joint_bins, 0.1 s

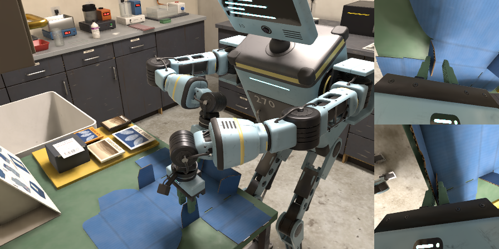R joints 120 26 -97 120 70 -87 9, 451 -66 892, 32 -1 -95, 95 -4 32, 10. L joints 121 8 -97 45 104 -87 33, 650 93 909, -7 -9 -99, -4 -99 10, 31. Torso joints 385. Base. Camera 1094 653 1562, -56 -68 -48, -75 66 -5

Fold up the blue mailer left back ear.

128 128 128 128 128 128 128 1 125 121 126 113 126 121 120 0 128 128 128 128
